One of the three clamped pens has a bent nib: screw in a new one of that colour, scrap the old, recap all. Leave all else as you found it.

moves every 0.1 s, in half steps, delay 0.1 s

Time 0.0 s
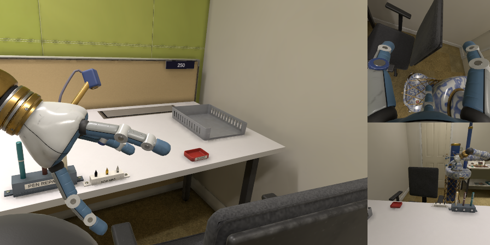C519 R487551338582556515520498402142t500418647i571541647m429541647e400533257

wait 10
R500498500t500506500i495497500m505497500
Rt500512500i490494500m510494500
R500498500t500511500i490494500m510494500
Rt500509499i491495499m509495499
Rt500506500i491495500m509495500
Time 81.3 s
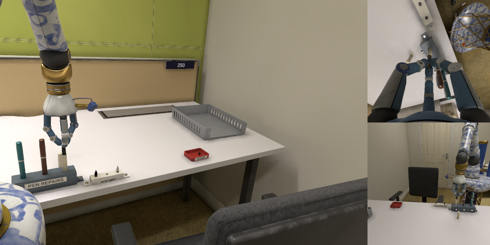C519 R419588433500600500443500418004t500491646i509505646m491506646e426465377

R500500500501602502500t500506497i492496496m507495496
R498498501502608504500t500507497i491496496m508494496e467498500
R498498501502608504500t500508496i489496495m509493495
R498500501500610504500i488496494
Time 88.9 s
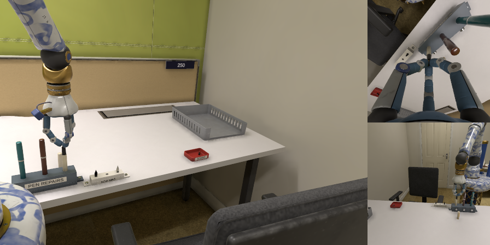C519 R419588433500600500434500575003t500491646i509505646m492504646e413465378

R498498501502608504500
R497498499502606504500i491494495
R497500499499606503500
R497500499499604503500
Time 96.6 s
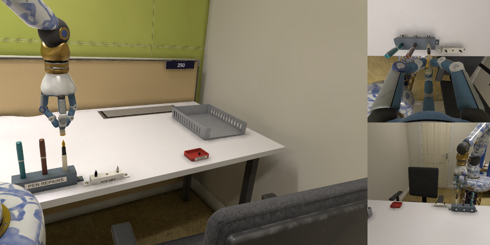C519 R419573433500600501600500503009t500487646i511507645m489506646e396464369

R500510500
R500522500
R501536502
R500546500
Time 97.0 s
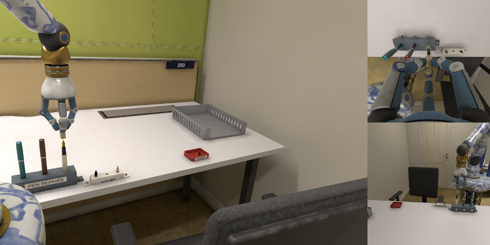C519 R419578433500600500600500503009t500487646i511507645m489506646e395466372

R500544500
R500538500
R500530500
R500522500
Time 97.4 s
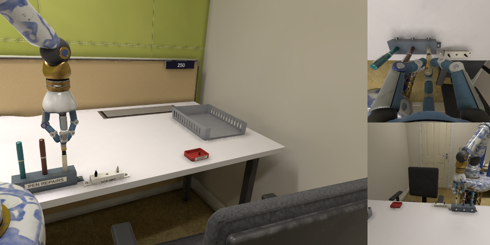C519 R419586433500600500600500503009t500487646i511507645m489506646e395468376

R500512500
hold
hold
hold
R500500500t500518489i479487485m522488484
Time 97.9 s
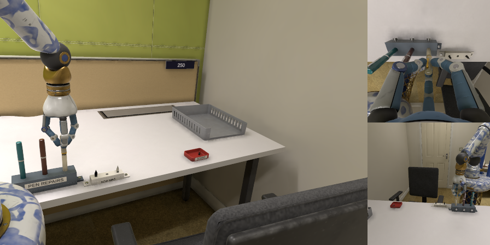C519 R419588433500600500600500503009t500487646i511507645m489506646e395470378

R500502500t500526483i469482475m531482473
R500506500t500526482i469482473m532482472
R500508500
R500508500
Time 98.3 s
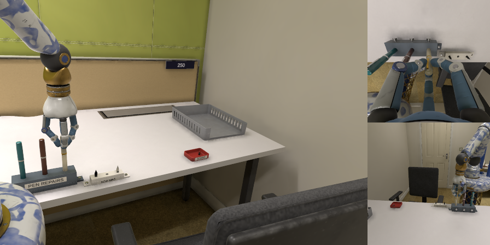C519 R419589433500600500600500503008t500488645i510507645m490506645e394470378

R500508500i469481473
R500510500
R500512500e490510507
R500516500e491512509
R498518501e495510509
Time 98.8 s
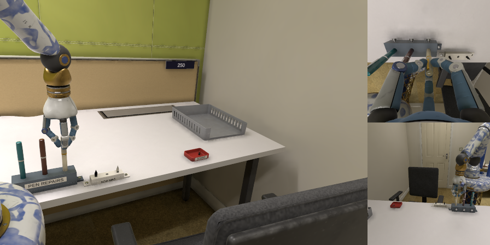C519 R419589433500600501600500503007t500489644i510507645m490506645e393471379

R498518501e498508510
R498520501e499508512
hold
hold
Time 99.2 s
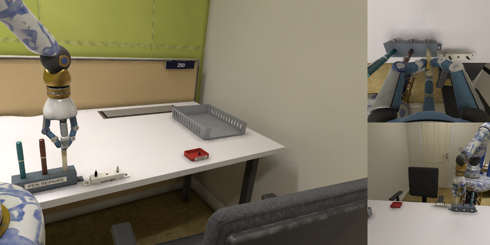C519 R419590433500600501600500503007t500489644i510507645m490506645e393471379

R500514500t500519489i475485481m525485481
R500510500t500507497i491494495m509494495
R498504501t500499500i500500501m500500501
R498498501i501500500m500501500
R500490500t500499500i501501500m499501500
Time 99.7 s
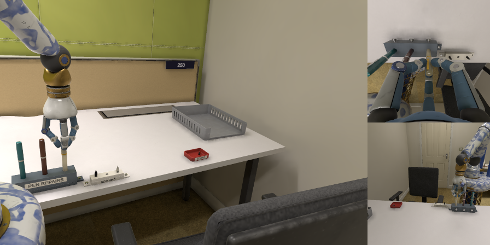C519 R419589433500600501600500503011t500487645i512508646m489507646e393471379

R500482500t500498499i501501499m499501499
R500464500t500496499i503501499m498501499
R501444497t500499499i501500499m500500499
R501426493t500493501i507503500m493503500
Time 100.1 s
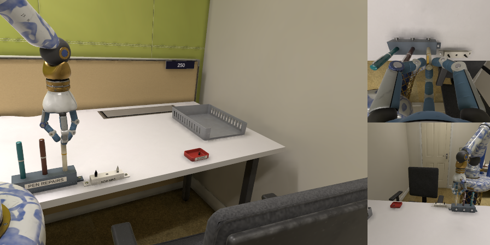C519 R419581433500600501600500503016t500484644i514509645m487509645e394467374

R501416488t500486502i511506501m488506501
R502418471506500499500t500481502i516509501m483509501
R501430451515502499500t500485501i514508501m486508501
R501452437518502500500t500491501
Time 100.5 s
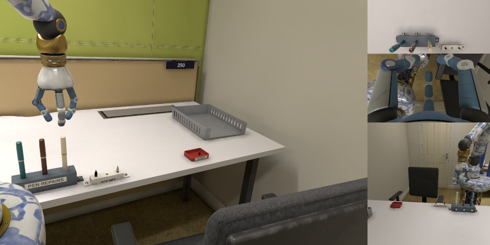C519 R419564427500600507600500503050t500466646i528516646m472516646e402457356

R500472436518500500500m495503500
R499484438516500501500
R499486441519500502500
R500484449518500500500
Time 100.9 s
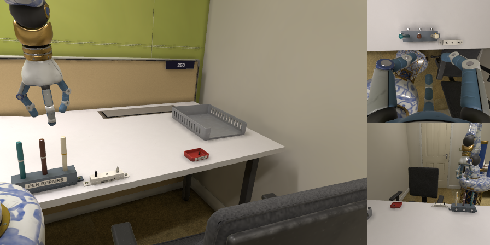C519 R419559414499598521600500503059t500463647i532519646m467519646e436453334

R499484461513500500500
R500492476506500499500
R502498490502500499500
hold
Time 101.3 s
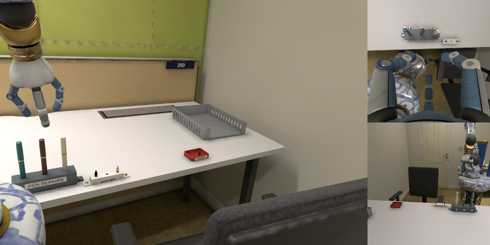C519 R420557408500596528600499503059t500463647i532519646m467519646e445455324

hold
hold
hold
hold
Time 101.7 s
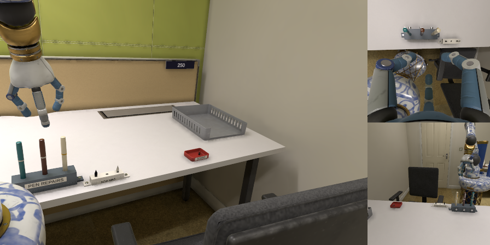C519 R420557408500596528600499503059t500463647i532519646m467519646e445455325

hold
hold
hold
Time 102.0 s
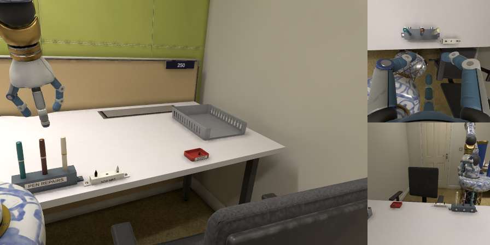C519 R420557408500596528600499503059t500463647i532519646m467519646e445455325

hold
hold
hold
hold
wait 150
done
